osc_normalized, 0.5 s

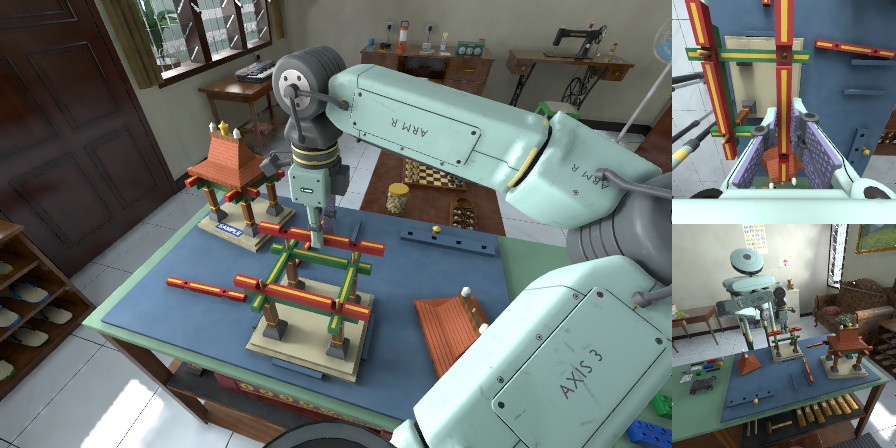R 599 4 229, 0 0 -100, 95 -32 0, 15. Base. Camera 240 -5 567, 75 -4 -66, -6 -100 0

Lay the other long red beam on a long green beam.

[0.012, 0.005, -0.166, 0.008, 0.009, -0.038, 1.00, 0.000, 0.000, 0.000]
